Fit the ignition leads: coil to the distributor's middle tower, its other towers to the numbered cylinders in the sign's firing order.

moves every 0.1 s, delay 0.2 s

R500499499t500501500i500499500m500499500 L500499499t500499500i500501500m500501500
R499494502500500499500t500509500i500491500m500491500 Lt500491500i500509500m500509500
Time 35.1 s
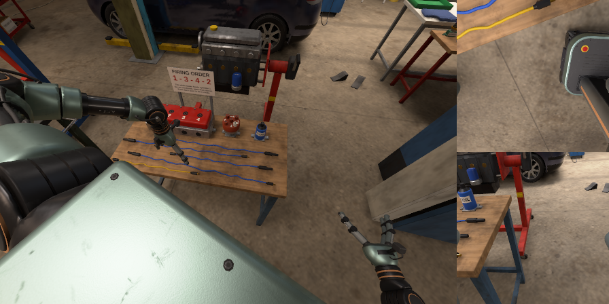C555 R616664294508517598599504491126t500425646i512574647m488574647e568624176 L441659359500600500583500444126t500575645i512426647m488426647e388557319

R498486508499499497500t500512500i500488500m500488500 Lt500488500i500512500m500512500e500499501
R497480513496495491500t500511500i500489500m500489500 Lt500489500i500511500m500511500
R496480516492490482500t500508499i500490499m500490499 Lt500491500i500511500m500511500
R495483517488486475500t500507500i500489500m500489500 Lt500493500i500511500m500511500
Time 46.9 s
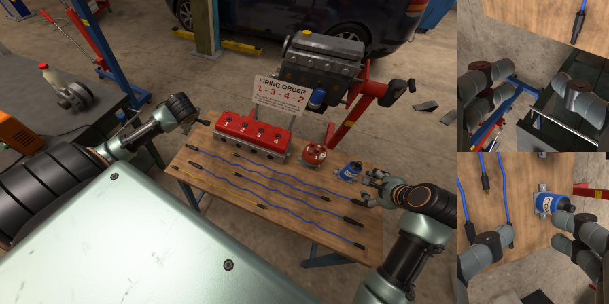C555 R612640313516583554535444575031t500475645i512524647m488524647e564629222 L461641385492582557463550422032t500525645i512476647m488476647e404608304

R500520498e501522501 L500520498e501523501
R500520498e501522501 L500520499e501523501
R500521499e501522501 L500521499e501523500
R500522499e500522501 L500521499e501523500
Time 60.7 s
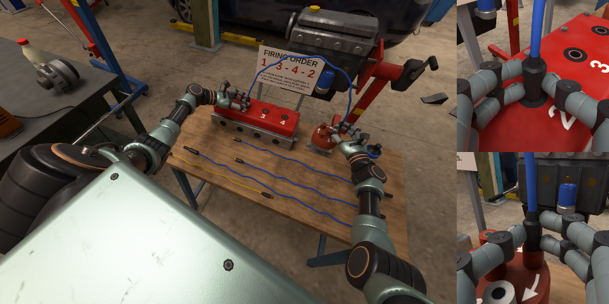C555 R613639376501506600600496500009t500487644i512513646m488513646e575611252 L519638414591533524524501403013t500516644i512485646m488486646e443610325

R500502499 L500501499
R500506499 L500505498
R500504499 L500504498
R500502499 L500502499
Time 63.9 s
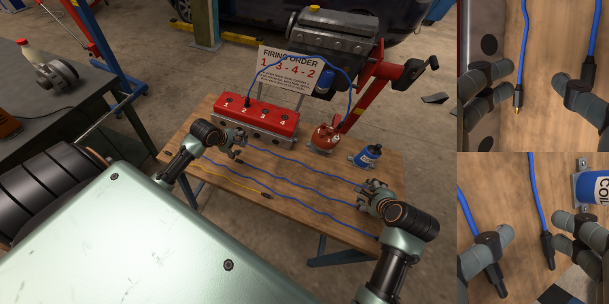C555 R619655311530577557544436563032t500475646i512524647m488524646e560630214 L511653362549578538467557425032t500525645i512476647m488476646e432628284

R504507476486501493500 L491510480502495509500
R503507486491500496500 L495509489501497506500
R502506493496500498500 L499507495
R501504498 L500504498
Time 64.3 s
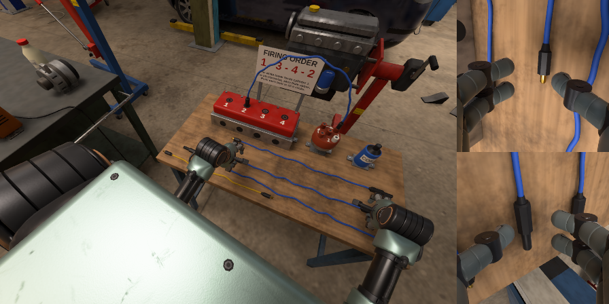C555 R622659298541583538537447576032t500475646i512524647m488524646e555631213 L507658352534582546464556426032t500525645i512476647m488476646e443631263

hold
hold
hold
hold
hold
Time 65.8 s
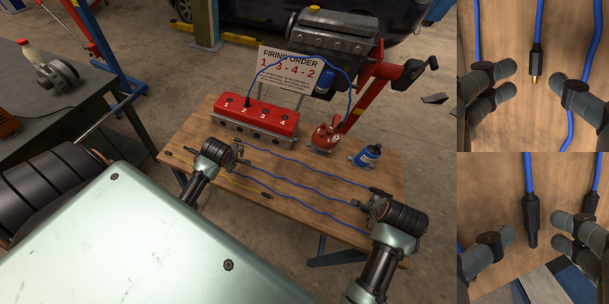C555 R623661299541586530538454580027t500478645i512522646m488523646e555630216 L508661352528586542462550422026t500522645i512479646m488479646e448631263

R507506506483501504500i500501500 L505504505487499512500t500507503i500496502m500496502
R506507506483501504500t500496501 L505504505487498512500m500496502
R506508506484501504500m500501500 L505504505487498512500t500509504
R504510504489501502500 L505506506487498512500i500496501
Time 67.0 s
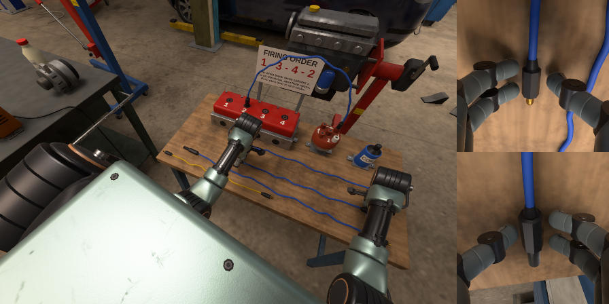C555 R627670302533594495542489590027t500478645i512522646m488522647e565623238 L512670357493600507457503410023t500521646i512480646m488481646e472627288

hold
Rt500502501i500496500m500496500 Lt500496500i500504500m500503500
R499501500t500504500m500495500 L500500500t500495500i500505500m500504500
Ri500495500 L499501500t500495500m500504500
Rt500505500i500495500m500495500 Lt500495500i500505500m500504500
Rt500504500i500495500m500495500 Lt500495500i500505500m500504500
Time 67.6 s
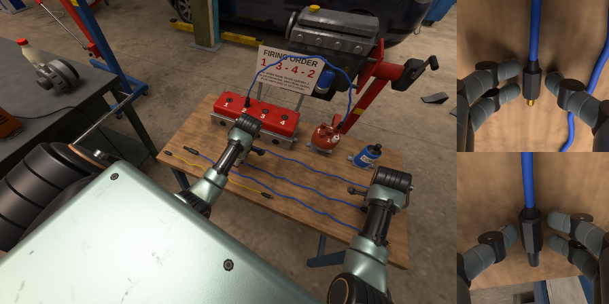C555 R627670302533594495542490590025t500478645i512520646m488521647e565622238 L512670357493600507457503410021t500519646i512481647m488481646e472627288

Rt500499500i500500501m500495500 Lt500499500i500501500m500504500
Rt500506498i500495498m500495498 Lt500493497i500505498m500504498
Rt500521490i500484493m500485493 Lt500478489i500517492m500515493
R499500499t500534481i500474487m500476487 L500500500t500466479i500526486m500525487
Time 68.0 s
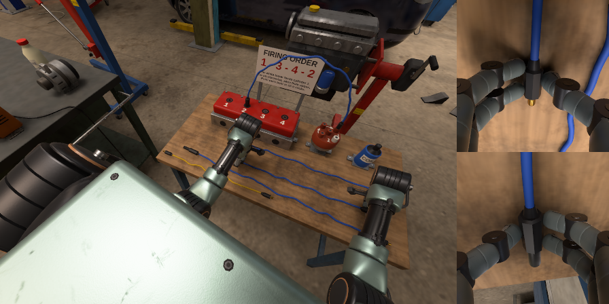C555 R627670302533594495542490590018t500481646i512516647m488516647e565622239 L511670357493600507457503410014t500516646i512485647m488485647e472627288

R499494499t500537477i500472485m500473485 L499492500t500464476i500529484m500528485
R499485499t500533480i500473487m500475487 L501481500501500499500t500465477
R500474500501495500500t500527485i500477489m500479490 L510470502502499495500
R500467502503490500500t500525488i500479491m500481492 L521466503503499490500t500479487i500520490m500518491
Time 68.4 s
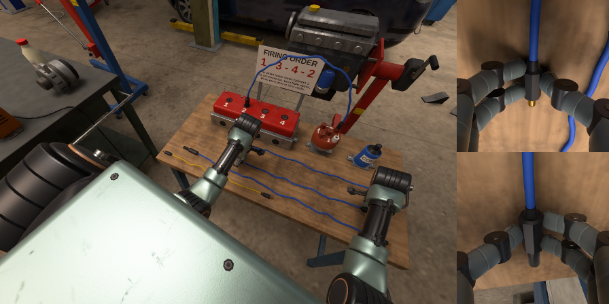C555 R627669302533594495542490590013t500484644i512515646m488514646e565623238 L511670357493600506457503410009t500513644i512486646m488487646e472627288

R500471503505483500500 L534467507505498484500
R501476504506479499500 L540469508506497481500t500513509i500493506m500492506
R501486503504484499500 L529480506504497486500t500510508i500495505m500495505
L511492502502499494500t500508507i500497504m500497504
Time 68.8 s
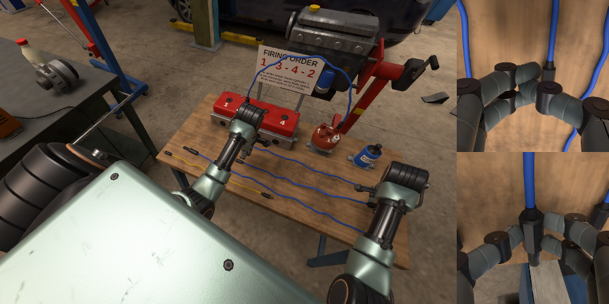C555 R627660303533594501534487593014t500484644i512515646m488514646e565623237 L517659358502600510459510409000t500497637i512499641m488498641e475626289

Lt500505505i500500502m500501502
Lt500494497i500508496m500508496
L499499499t500497499i500505498m500505498
L497499497501500499500t500499499i500502499m500502499
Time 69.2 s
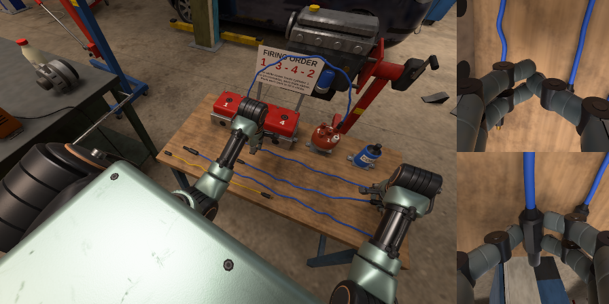C555 R627655304533594511516483597014t500484645i512515646m488514646e565624235 L527652360517597515464520409000t500504644i512494647m488494647e476625290

L491501495503501498500t500508501i500493500m500493500
L482506491507502496500t500518502i500484501m500484501
L475510488512503494500t500521502i500481501m500481501
L471512484516504493500
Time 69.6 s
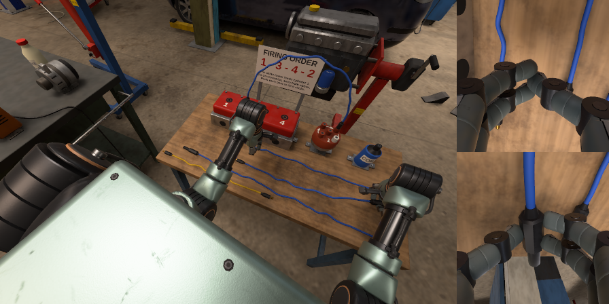C555 R627655304533594511517483597014t500484645i512515646m488514646e565624235 L526652360518597516464521409000t500504644i512496646m488495646e475626288

L469510482517505494500t500508500i500492500
L470509482516504495500
L476507486514503496500
L485506491510503497500
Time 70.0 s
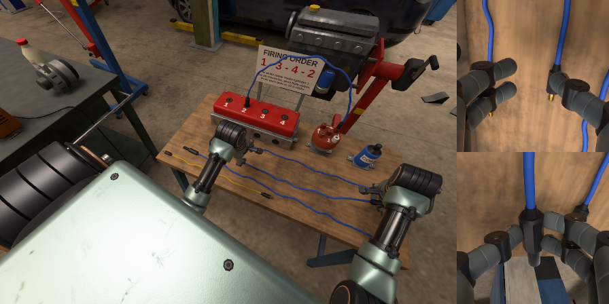C555 R627655304533594511517483597014t500484645i512515646m488514646e566624235 L515657354528590533462542418030t500524646i512477647m488477647e459631272

L494506496
L498506499502501499500
hold
hold
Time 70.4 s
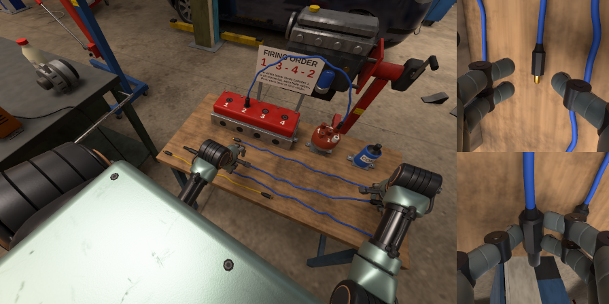C555 R628655305533594511517483597014t500484645i512515646m488514646e566624235 L509660351534583545461555427032t500525646i512476647m488476647e447631261

hold
L501500501497499503500t500499500i500501500m500502500
L503501503494499506500t500489497i500508498m500509498
L505502505491499509500t500496500i500504500m500504500
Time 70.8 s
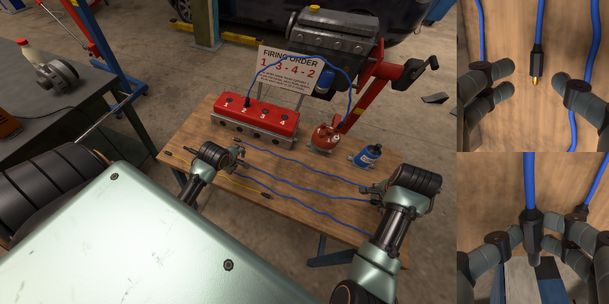C555 R627655305533594511517483597014t500484645i512515646m488514646e566624235 L509661351534583545461556427032t500525646i512476647m488476647e446630260

L505503505489498511500t500489496i500509497m500509497
L505503505488498513500t500502501i500499501m500499501
L505503505487498513500
L505503506487498513500
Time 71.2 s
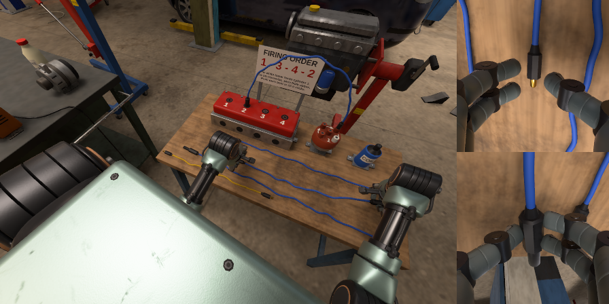C555 R627655305533594511517483597014t500484645i512515646m488514646e566624235 L510662353522592534456540420017t500517644i512483645m488483645e455631267

L505503506487498513500m500498500
L506505506487498512500
L505506505488498512500
L502509503492499508500
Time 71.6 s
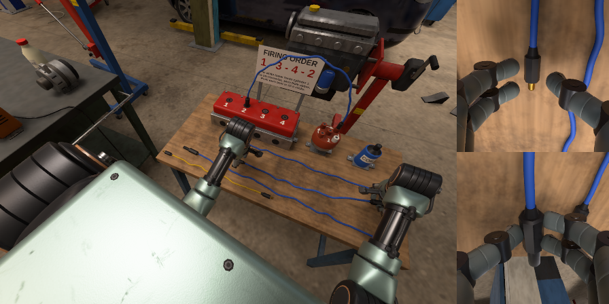C555 R627655304533594511517483597014t500484645i512515646m488514646e566624235 L512664355503599517453516413023t500521645i512480647m488481647e467629279

L501510501
L499510499499500501500
L499508499
hold
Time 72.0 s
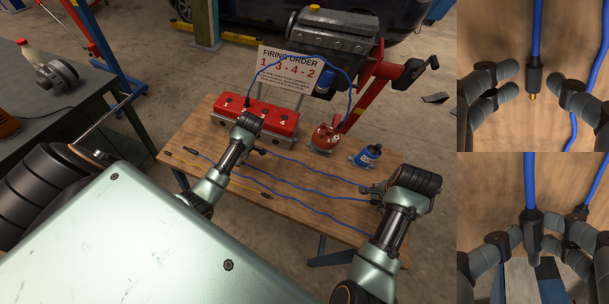C555 R627655304533594511517483597014t500484645i512515646m488514646e565624234 L513668356494600507453503412023t500521645i512480647m488480646e473627287

hold
hold
hold
L499500499t500496500i500504500m500504500
L498501500i500505500
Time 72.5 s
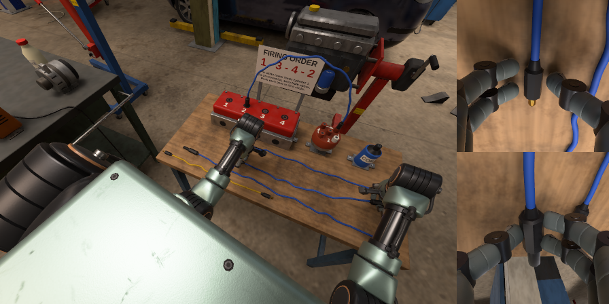C555 R627655304533594511517483597014t500484645i512515646m488514646e565624235 L513670356493600507453503412023t500521645i512480647m488480646e473627287

Lt500496500i500505500m500504500
Lt500496500i500505500m500505500
Lt500496500i500505500
Lt500501500i500506500m500505500
Lt500494497i500506498m500505498
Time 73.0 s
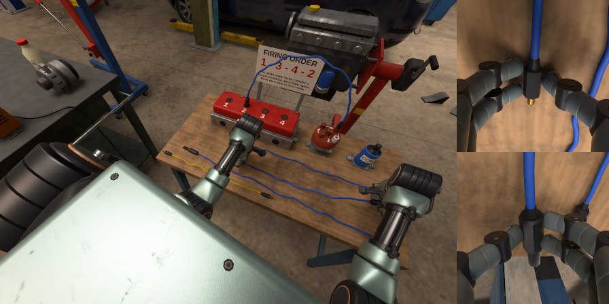C555 R627655304533594511517483597014t500484645i512515646m488514646e566624235 L513670356493600507453503412016t500517645i512484647m488484646e473627288

R499498499500499500500 L499500498t500479490i500516493m500516493
R499494500501497500500 L499492498t500466479i500525486m500524487
R499491501502494499500 L501481499500500499500t500463476i500528484m500527485
R499488502503490498500 L511471503502499495500
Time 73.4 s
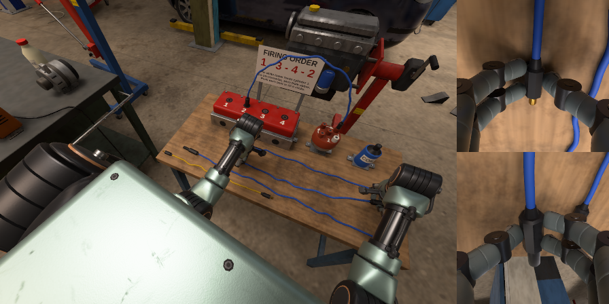C555 R627655304533594511516483597014t500484645i512515646m488514646e566624235 L513670356493600507453503412012t500516645i512487647m488487646e473627287

R499488503503486497500 L522466506504499490500t500465478
R500486504504483496500 L533465509505498485500t500466478m500527485
R500486504505481496500 L541466510506497480500
R500485504505481495500 L545469511506496477500
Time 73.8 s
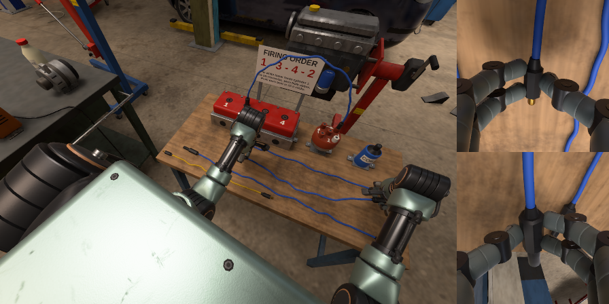C555 R627651306533592518503479598014t500484645i512515646m488514646e566624233 L517661358500600509454508411009t500514644i512487646m488487646e475626289

R500484504506480494500t500527486i500477490m500479491 L546470512506495476500
R498484504506480493500t500526486i500478490m500480491 L545472512505494475500
R498484504505481492500t500527486 L544474511504494474500
R497483504505482492500 L542477509502494474500
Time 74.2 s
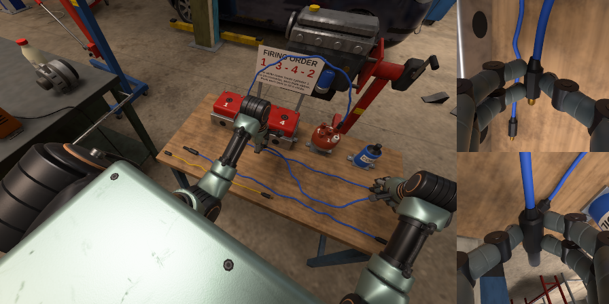C555 R627645308533588534475473593014t500484645i512515646m488514646e568626228 L535648362528594518465527411009t500514644i512487646m488487646e479624291

R497482504505482491500t500525487i500479490m500481491 L541478509500493474500
R497482503505482491500 L538479509499493474500
R496482503505482490500 L537480509497493473500
R495481503505482490500 L535482509495493473500
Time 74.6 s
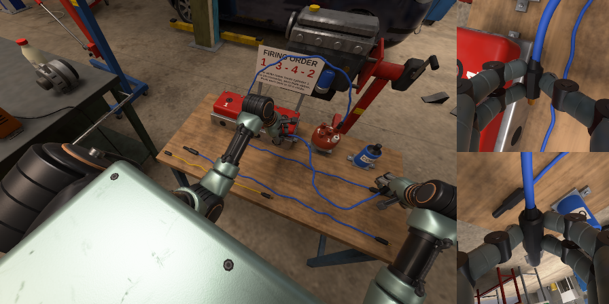C555 R627639310532581548449472581014t500484645i512515646m488514646e569627222 L554638367557578524485539409009t500514644i512487646m488487646e481623291

R494481503505482489500 L533483509494493473500
R494480503505482489500 L532484510493493473500
R493481502505483488500 L532485511492493473500
R493480502505483488500 L533487512491494474500
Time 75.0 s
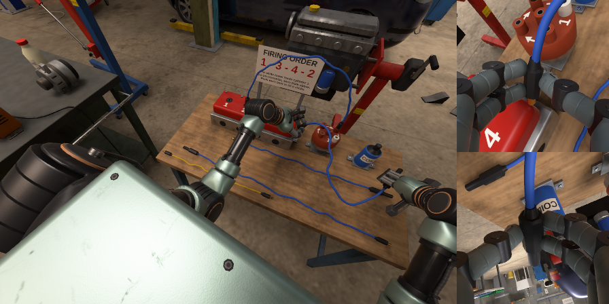C555 R625632312529575560429475566014t500484645i512515646m488514646e572627217 L568631371577558527505536407009t500514644i512487646m488487646e481623293

R493480501505483487500 L534490514490494474500
R493481501504484488500 L535497516491495476500
R493483501504487489500 L535504516492495479500
R493485501503489491500 L528511513494496486500
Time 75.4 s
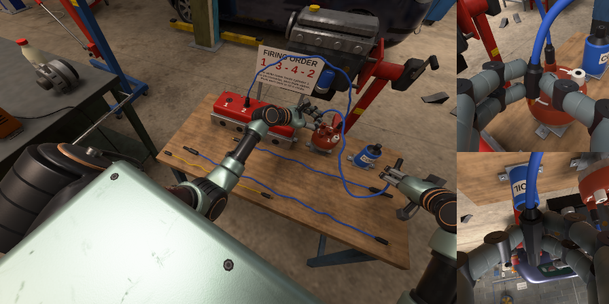C555 R622623314524564573410487542014t500484645i512515646m488514646e576627211 L584625376592526529526515405009t500514644i512487646m488487646e484620296

R494487501502492493500 L520515509496497493500
R496489501502495495500 L510512504
R497491501501497497500 L505508502
L501503500
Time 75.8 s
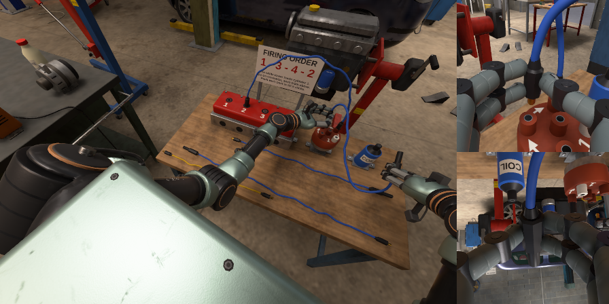C555 R620617314520558579404498527014t500484645i512515646m488514646e578626208 L596629382594510533533500406009t500514644i512487646m488487646e490614302

hold
hold
hold
hold
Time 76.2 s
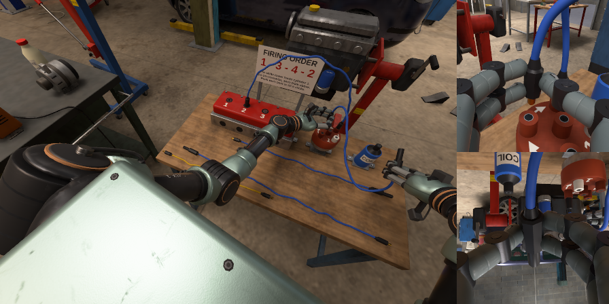C555 R619615315520557580403500524014t500484645i512515646m488514646e579626209 L598631383594510533533500406009t500514644i512487646m488487646e491613304

hold
L499498499
hold
L499497499
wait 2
L498499499
hold
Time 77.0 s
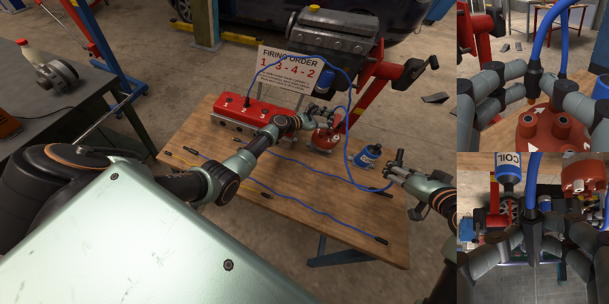C555 R619616315520557580403500524014t500484645i512515646m488514646e579626209 L598631383594510533533500406009t500514644i512487646m488487646e491613304

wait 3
L498501500499500499500
L497503500498500500500
L497505501498500500500
L497505500
L498506500499499500500
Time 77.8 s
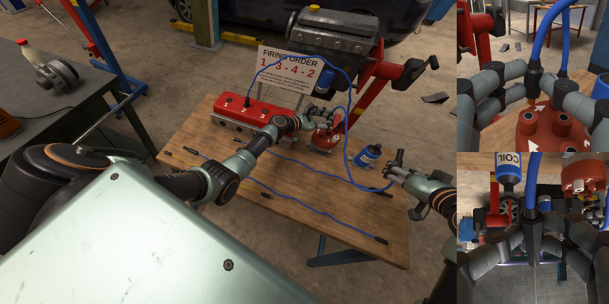C555 R619616315520557580403500524014t500484645i512515646m488514646e579626209 L598632383594509533533499406009t500514644i512487646m488487646e491613304

L498506500
L499505499
L499505499
L499505499
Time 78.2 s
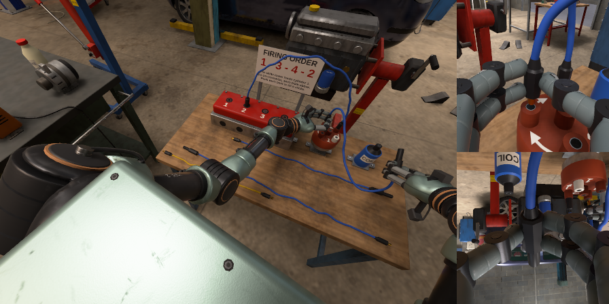C555 R619616315520557580403500524014t500484645i512515646m488514646e579626209 L597634383594510534534498406009t500514644i512487646m488487646e491612304

L498505499t500466479i500529484m500528485
L498504499
hold
hold
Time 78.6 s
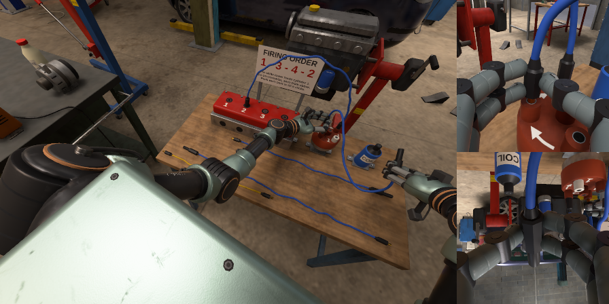C555 R619615315520557580403500524014t500484645i512515646m488514646e579626209 L597637383594510534534498406009t500514644i512487646m488487646e491612305

hold
L499507499
L499511499
L499513499
L499515499
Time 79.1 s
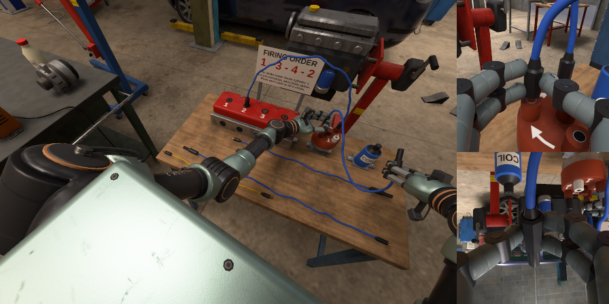C555 R620616315520557580403500524014t500484645i512515646m488514646e579626209 L597637383594510534534498406009t500514644i512487646m488487646e491611306

L499517499
R500500501 L500516500
L499517499t500465478i500528485
L499518499
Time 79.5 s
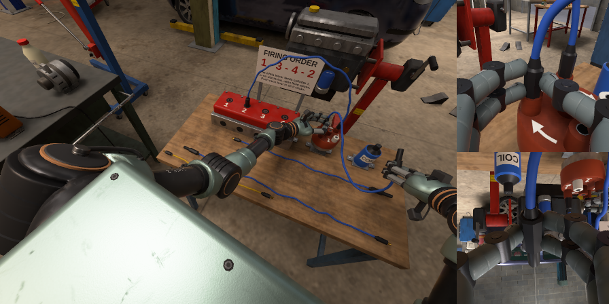C555 R620615315520557580403500524014t500484645i512515646m488514646e579626210 L598640384594509534534498406009t500514644i512487646m488487646e493610309

hold
L499517499498500502500
L499512499
L498505499
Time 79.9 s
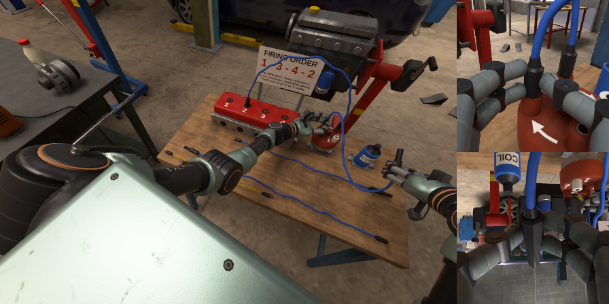C555 R620615316520557580403500524014t500484645i512515646m488514646e580626211 L599640385594508534534499406009t500514644i512487646m488487646e494608311

L498500499
L498496498
L498496498
L498497498
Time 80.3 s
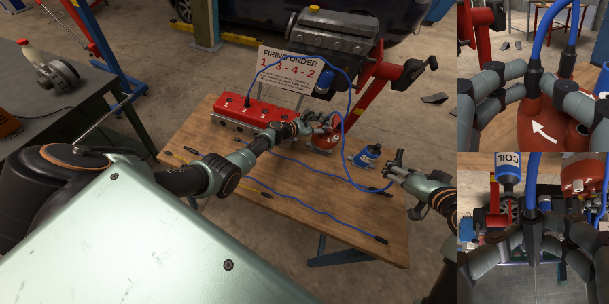C555 R620615315520557580403500524014t500484645i512515646m488514646e579626210 L598639384594509533534498406009t500514644i512487646m488488646e492610308

L499501499
L499505499
L498504499
L498502499
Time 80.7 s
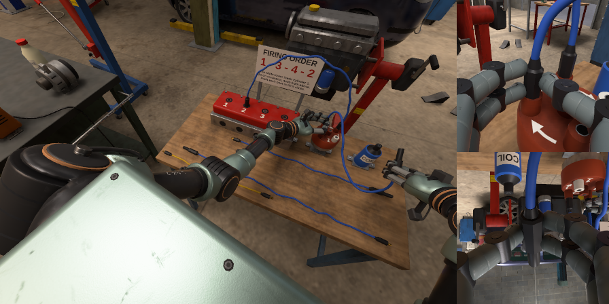C555 R619615315520557580403500524014t500484645i512515646m488514646e579626209 L597639383594510533534498406009t500514644i512487646m488487646e491611306

hold
L498501499
hold
hold
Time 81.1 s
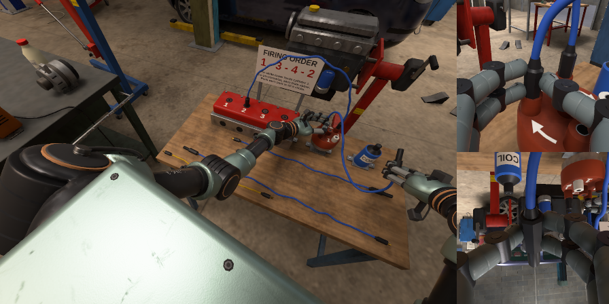C555 R619615315520557580403500524014t500484645i512515646m488514646e579626209 L597639383594510533534498406009t500514644i512487646m488487646e492611307

Lt500473485i500522489m500521490
Lt500490496i500508497m500508497
L498500499t500501500i500499500m500499500
L498499499t500502500i500498500m500498500
L499498499t500503500i500497500m500497500
L498497498t500503500i500496500m500496500
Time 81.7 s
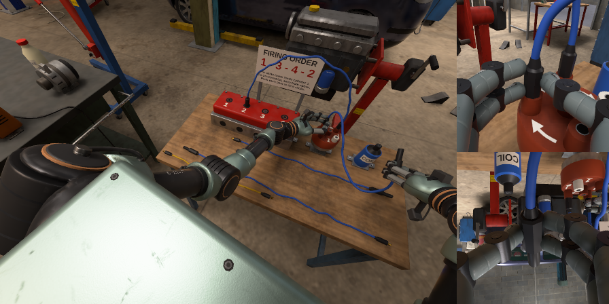C555 R619615315520557580403500524014t500484645i512515646m488514646e579626209 L597639383594510533534498406012t500515645i512486647m488486646e492611307

L490494495t500509500i500491500m500491500
L479492492502501501500
L468487488509503505500t500505501
L461483486517506510500
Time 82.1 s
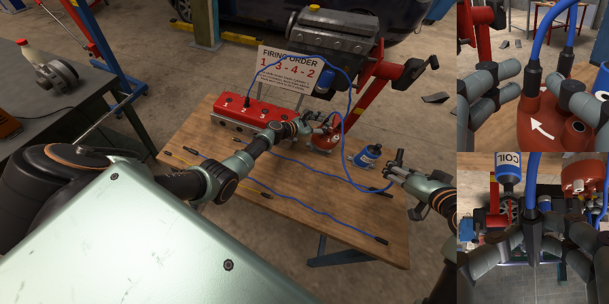C555 R619616315520557580403500524014t500484645i512515646m488514646e578626208 L596638382594510533534497406021t500520645i512482647m488482646e490613304

L456485485524509517500
L454492485528510522500
L452498486528509526500
L451503486526508527500
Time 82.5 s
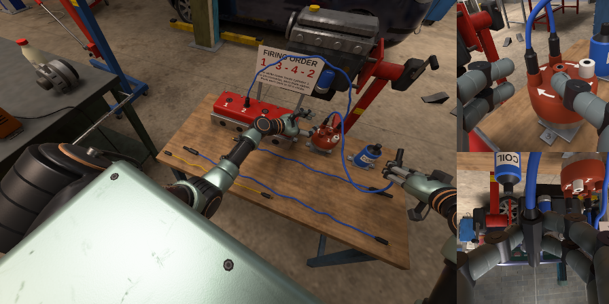C555 R619615315520557580403500524014t500484645i512515646m488514646e579626209 L579633377594519528523527406032t500525646i512476647m488476646e479622296

L450505486524507527500
L447506485522507528500
L444505485520506529500
L443504485518505528500
